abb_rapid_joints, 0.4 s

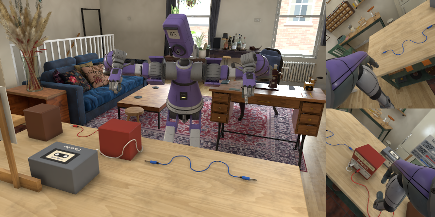R joints 145 95 -87 130 -95 83 -145, 400 -350 243, 0 0 -100, 100 0 0, 13, tips 17 27 106, 17 67 108, 7 43 74, -10 40 66. L joints 140 95 -82 130 86 -83 36, 400 348 242, 0 0 -100, -100 0 0, 72, tips 15 12 123, 15 -105 124, 6 -43 75, -10 -40 66. Torso joints 393. Base. Camera 1733 107 646, -93 -14 -34, -15 99 0
T_ROB_R: MoveAbsJ [144.6,95.1,-86.6,129.9,-94.5,83.2,-145.0], vmax, fine, tool0;
T_ROB_R: g_MoveTo 13.5;
T_ROB_R: Set_thumb [16.8,26.7,106.5];
T_ROB_R: Set_index [17.2,67.0,107.9];
T_ROB_R: Set_middle [6.7,43.3,73.6];
T_ROB_R: Set_ring [-9.8,40.3,65.7];
T_ROB_L: MoveAbsJ [140.2,94.7,-82.5,130.3,85.5,-82.7,36.0], vmax, fine, tool0;
T_ROB_L: g_MoveTo 71.6;
T_ROB_L: Set_thumb [15.1,12.3,123.0];
T_ROB_L: Set_index [15.1,-105.2,123.8];
T_ROB_L: Set_middle [6.1,-43.4,74.6];
T_ROB_L: Set_ring [-9.9,-39.9,66.1];
Set_torso [392.6];
Set_base [0.0,0.0,0.0];

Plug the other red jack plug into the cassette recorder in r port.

T_ROB_R: g_MoveTo 14.0;
T_ROB_R: Set_thumb [16.8,26.6,106.5];
T_ROB_R: Set_index [17.0,66.9,107.9];
T_ROB_R: Set_middle [6.6,43.7,73.4];
T_ROB_R: Set_ring [-9.8,40.1,65.5];
T_ROB_L: g_MoveTo 71.4;
T_ROB_L: Set_thumb [15.0,12.0,123.1];
T_ROB_L: Set_index [15.9,-105.7,124.2];
T_ROB_L: Set_middle [6.1,-43.6,74.7];
T_ROB_L: Set_ring [-10.2,-40.0,66.6];
Set_base [14.6,-41.2,-2.9];
